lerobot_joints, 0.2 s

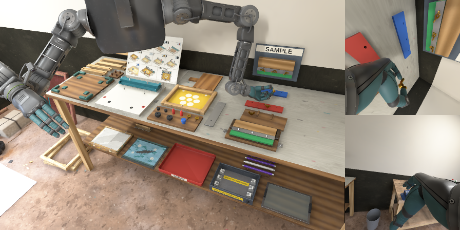R joints 44 36 -16 94 76 -70 1, 630 -201 429, 9 51 -86, 84 43 34, 96, tips 15 -12 123, 21 106 124, 4 106 125, -13 107 122. L joints -26 81 -44 102 -6 -89 -50, 183 699 111, 39 88 26, 32 -39 86, 17, tips 16 -25 107, 17 -67 108, 6 -45 63, -10 -43 56. Torso joints 515. Base. Camera 1230 104 869, -79 3 -62, 11 99 -9
{"right_j1.pos": 43.7, "right_j2.pos": 36.0, "right_j3.pos": -16.1, "right_j4.pos": 94.0, "right_j5.pos": 75.8, "right_j6.pos": -70.5, "right_j7.pos": 0.6, "right_grip.pos": 100, "right_thumb_x.pos": 14.9, "right_thumb_y.pos": -12.0, "right_thumb_z.pos": 123.1, "right_index_x.pos": 21.1, "right_index_y.pos": 105.6, "right_index_z.pos": 124.2, "right_middle_x.pos": 3.9, "right_middle_y.pos": 106.3, "right_middle_z.pos": 125.3, "right_ring_x.pos": -12.6, "right_ring_y.pos": 106.7, "right_ring_z.pos": 121.6, "left_j1.pos": -25.6, "left_j2.pos": 81.1, "left_j3.pos": -44.3, "left_j4.pos": 102.5, "left_j5.pos": -6.5, "left_j6.pos": -89.1, "left_j7.pos": -50.3, "left_grip.pos": 17, "left_thumb_x.pos": 16.2, "left_thumb_y.pos": -24.7, "left_thumb_z.pos": 106.8, "left_index_x.pos": 17.5, "left_index_y.pos": -67.4, "left_index_z.pos": 108.3, "left_middle_x.pos": 6.5, "left_middle_y.pos": -45.4, "left_middle_z.pos": 63.0, "left_ring_x.pos": -10.0, "left_ring_y.pos": -43.1, "left_ring_z.pos": 55.5, "t1.pos": 515.0, "forward.pos": 0.0, "left.pos": 0.0, "turn_left.pos": 0.0}

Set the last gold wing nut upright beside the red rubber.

{"right_j1.pos": 43.6, "right_j2.pos": 36.0, "right_j3.pos": -16.1, "right_j4.pos": 94.1, "right_j5.pos": 75.8, "right_j6.pos": -70.5, "right_j7.pos": 0.6, "right_grip.pos": 100, "right_thumb_x.pos": 14.9, "right_thumb_y.pos": -12.0, "right_thumb_z.pos": 123.1, "right_index_x.pos": 21.1, "right_index_y.pos": 105.6, "right_index_z.pos": 124.3, "right_middle_x.pos": 3.9, "right_middle_y.pos": 106.3, "right_middle_z.pos": 125.3, "right_ring_x.pos": -12.6, "right_ring_y.pos": 106.7, "right_ring_z.pos": 121.6, "left_j1.pos": -21.9, "left_j2.pos": 78.2, "left_j3.pos": -44.8, "left_j4.pos": 101.5, "left_j5.pos": 2.9, "left_j6.pos": -92.8, "left_j7.pos": -67.6, "left_grip.pos": 2, "left_thumb_x.pos": 16.7, "left_thumb_y.pos": -28.3, "left_thumb_z.pos": 104.9, "left_index_x.pos": 18.5, "left_index_y.pos": -61.2, "left_index_z.pos": 105.4, "left_middle_x.pos": 6.5, "left_middle_y.pos": -45.4, "left_middle_z.pos": 62.9, "left_ring_x.pos": -10.0, "left_ring_y.pos": -43.1, "left_ring_z.pos": 55.5, "t1.pos": 515.0, "forward.pos": 0.0, "left.pos": -0.1, "turn_left.pos": 0.0}
